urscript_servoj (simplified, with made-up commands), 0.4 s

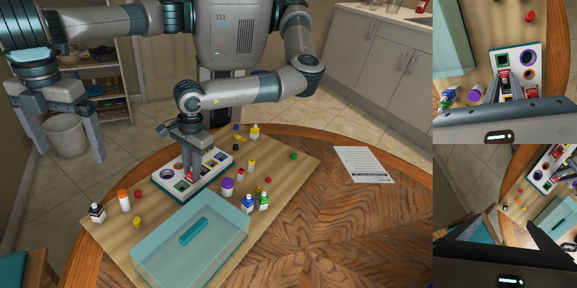R joints 93 57 -78 81 89 -104 45, 647 -480 1014, 0 0 -100, 35 94 0, 128. L joints 79 -12 -89 71 79 -89 -148, 557 -212 824, 0 0 -100, -77 -63 0, 25. Torso joints 655. Camera 1129 -252 1382, -78 15 -61, 17 99 3
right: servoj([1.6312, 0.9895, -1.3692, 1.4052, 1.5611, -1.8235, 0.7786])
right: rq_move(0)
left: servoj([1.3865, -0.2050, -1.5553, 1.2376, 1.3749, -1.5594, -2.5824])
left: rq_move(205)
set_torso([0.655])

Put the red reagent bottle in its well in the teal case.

right: servoj([1.6311, 0.9890, -1.3694, 1.4038, 1.5610, -1.8235, 0.7778])
left: servoj([1.3787, -0.2051, -1.5598, 1.2347, 1.3688, -1.5536, -2.5843])
left: rq_move(224)
